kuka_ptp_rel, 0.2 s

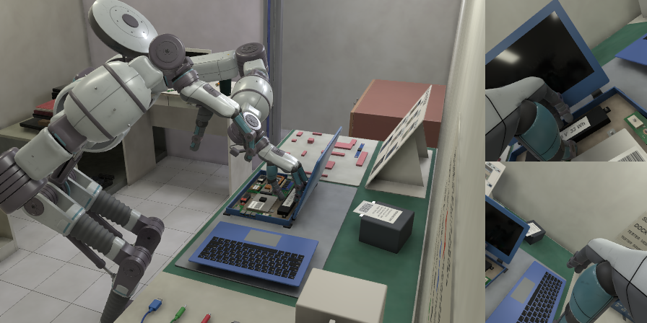R joints 137 92 -64 118 -97 94 -143, 560 -536 311, 1 0 -100, 97 -25 1, 119, tips 21 -14 152, 30 130 154, 6 130 155. L joints 137 7 -105 103 46 -70 92, 726 -256 38, 20 -4 -98, -93 30 -20, 33, tips 21 -30 153, 34 -84 155, 9 -83 155. Torso joints 280. Base. Camera 718 -1581 754, -9 91 -41, 100 10 -1

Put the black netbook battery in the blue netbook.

L: PTP_REL {A1 0.78, A2 0.60, A3 1.75, A4 -0.19, A5 3.52, A6 -0.12, A7 -2.14}
L: GRIP(34.1)
L: SET_thumb({thumb_x 0.0, thumb_y -1.4, thumb_z -0.9})
